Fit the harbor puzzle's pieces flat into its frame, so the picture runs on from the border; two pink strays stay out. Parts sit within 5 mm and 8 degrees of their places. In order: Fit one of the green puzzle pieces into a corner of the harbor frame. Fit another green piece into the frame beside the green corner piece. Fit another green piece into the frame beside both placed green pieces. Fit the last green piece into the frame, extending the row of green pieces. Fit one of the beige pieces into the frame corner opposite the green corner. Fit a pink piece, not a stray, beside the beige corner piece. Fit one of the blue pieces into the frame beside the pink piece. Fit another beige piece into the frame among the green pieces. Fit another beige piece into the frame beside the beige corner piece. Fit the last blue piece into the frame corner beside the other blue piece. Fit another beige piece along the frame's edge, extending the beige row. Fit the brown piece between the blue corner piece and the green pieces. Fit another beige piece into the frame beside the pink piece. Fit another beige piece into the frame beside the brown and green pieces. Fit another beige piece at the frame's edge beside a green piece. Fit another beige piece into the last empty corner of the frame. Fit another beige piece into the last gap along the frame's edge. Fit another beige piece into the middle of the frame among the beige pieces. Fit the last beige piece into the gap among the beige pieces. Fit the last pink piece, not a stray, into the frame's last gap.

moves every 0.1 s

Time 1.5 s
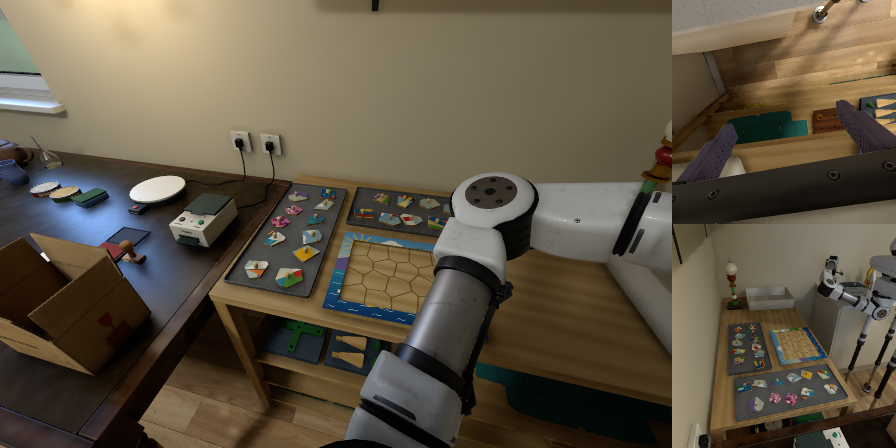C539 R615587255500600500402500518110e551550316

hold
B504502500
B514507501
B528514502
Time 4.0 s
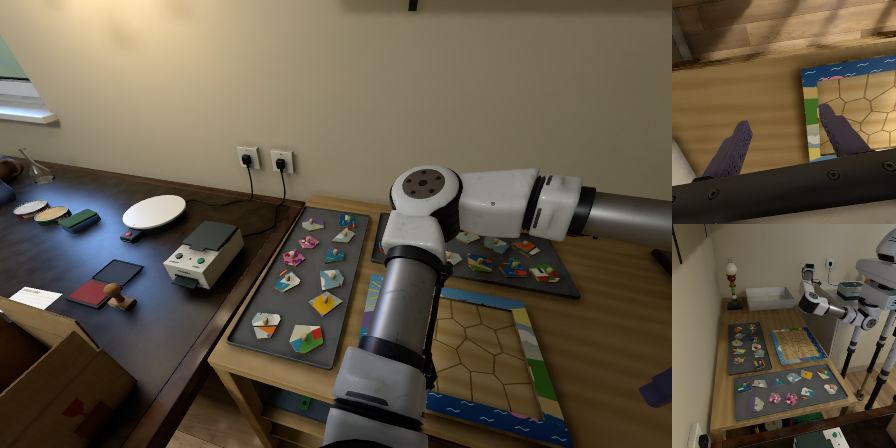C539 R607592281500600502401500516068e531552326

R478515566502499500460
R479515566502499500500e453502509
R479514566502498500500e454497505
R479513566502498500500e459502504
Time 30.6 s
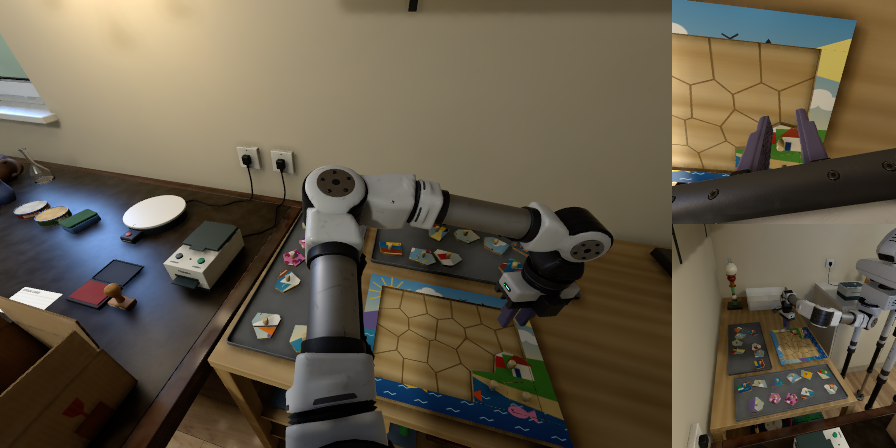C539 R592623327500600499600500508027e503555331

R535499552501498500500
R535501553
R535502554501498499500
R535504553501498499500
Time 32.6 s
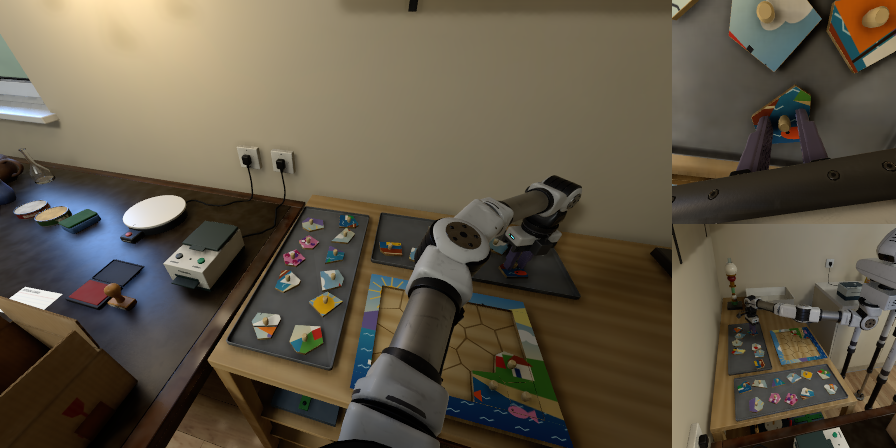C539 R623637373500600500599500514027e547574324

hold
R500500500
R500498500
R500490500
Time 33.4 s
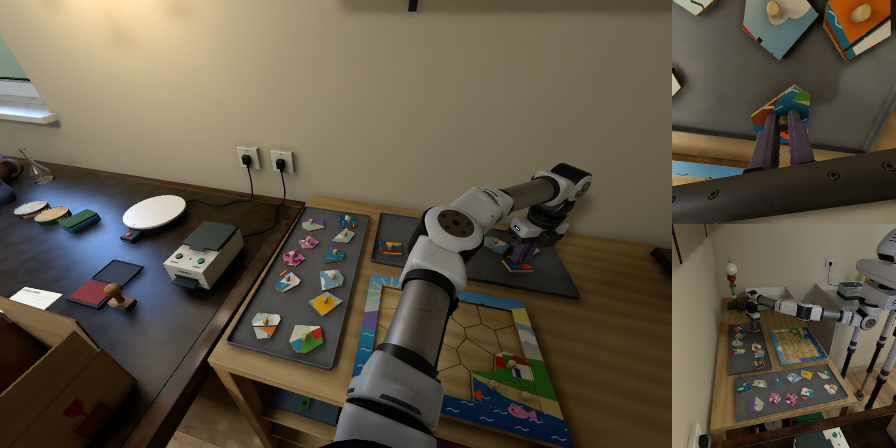C539 R621627371500600501599500513011e541567326

R467487464499504500500
R460494456499504501500
R456496452499505501500e441489510
R455496450499505500500e442488505
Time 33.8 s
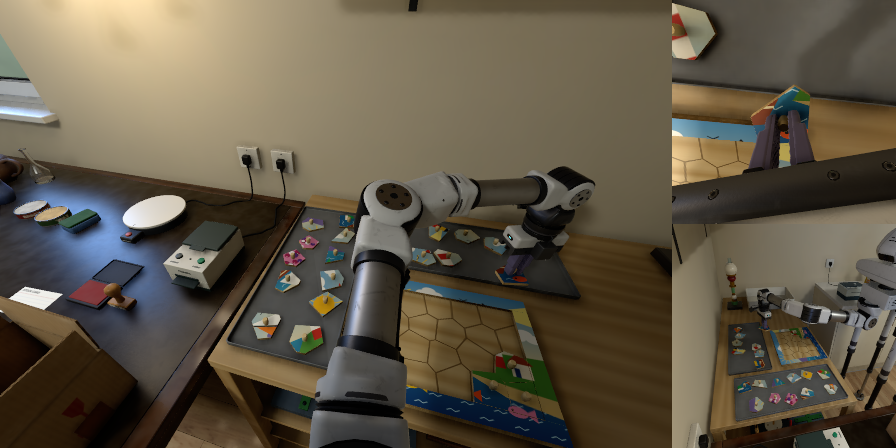C539 R606623354500600501600500508011e518560332

R454498449499505500500e445488501
R454499449499505501500e451489498
R455501449499505501500
R455502450499505500500
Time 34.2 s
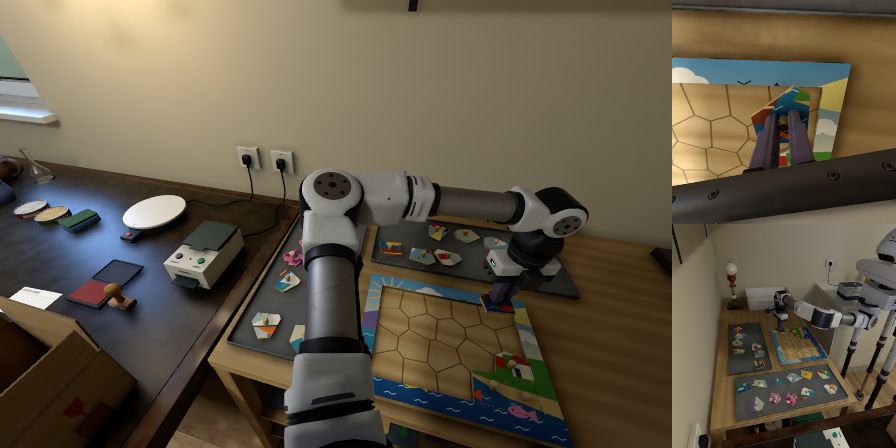C539 R588622334500600501600500501011e498556331

R455503450499505500500
R455504450499505500500
R456505451499505501500
R461506456499505501500
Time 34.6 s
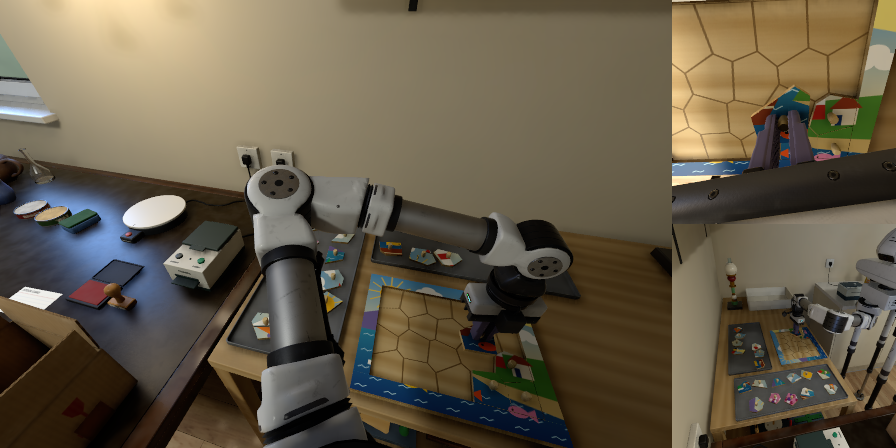C539 R570623314500600501600500494011e481553327

R468507463499504500500
R477513474
R485519483499501500500
R493516492
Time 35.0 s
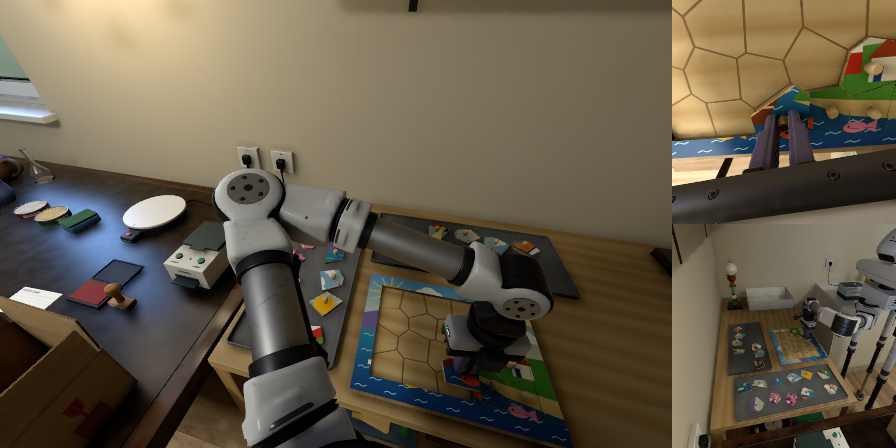C539 R560628303500600500599499490011e473553325

Re500505501
hold
hold
hold
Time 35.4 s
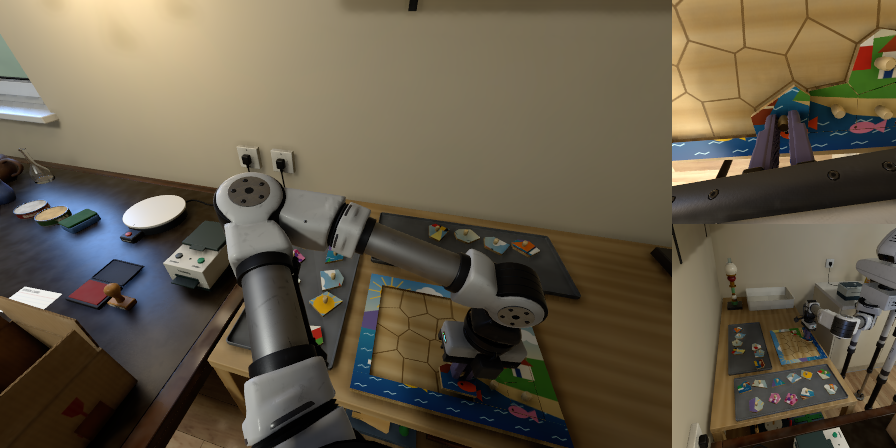C539 R559630302500600499599500490011e473554325

R500508500500501500500
R500515500
R501514499
R501508499
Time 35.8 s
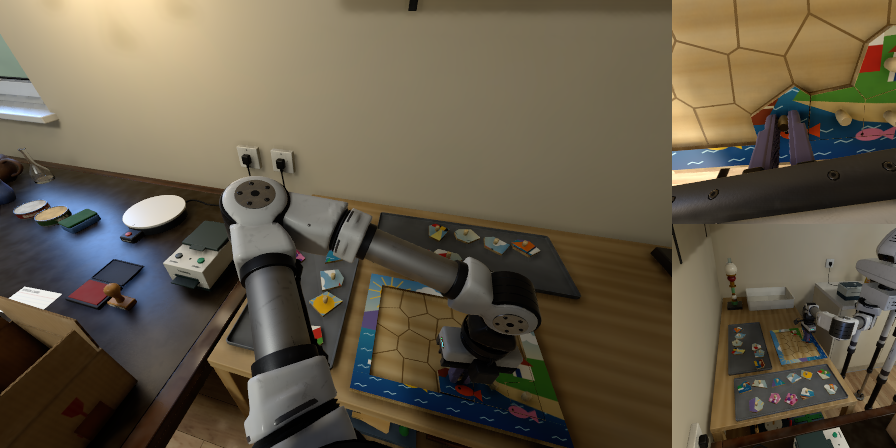C539 R559634302500600499599500489011e474556326

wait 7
R500501500500500500516
hold
hold
hold
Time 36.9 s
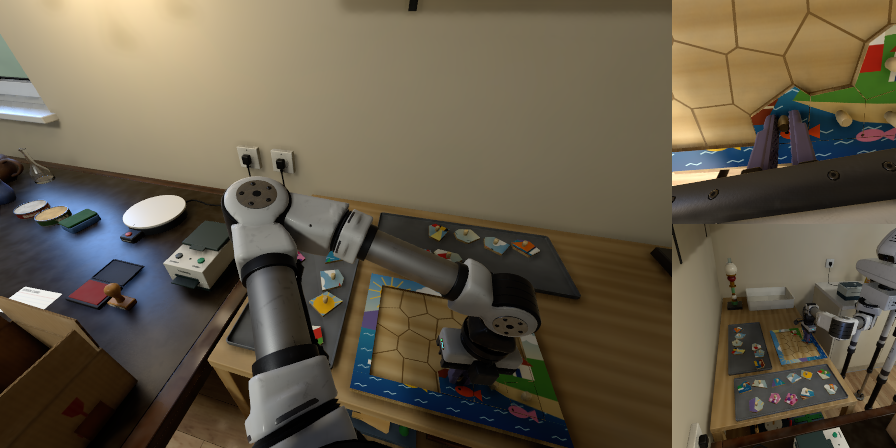C539 R559635302500600499599500489021e474557326

hold
hold
R500494500
R499483500
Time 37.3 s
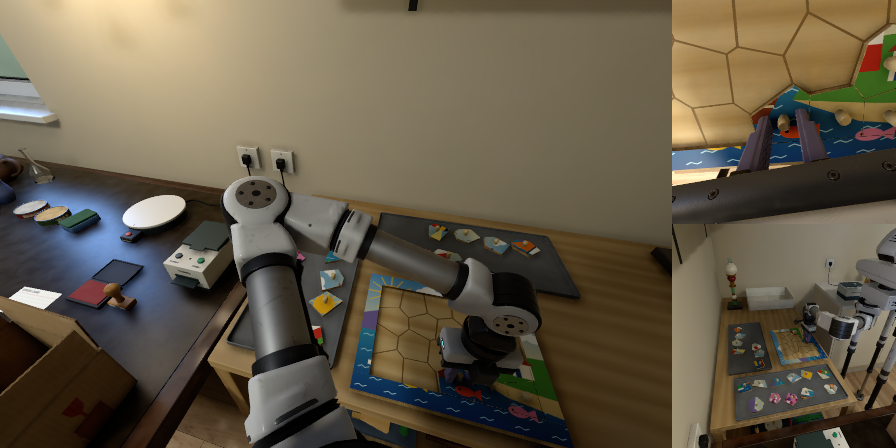C539 R559633302500600499599500489027e474556326

R495476502
R489477507
R479483515
R467489523500499500500e459503479
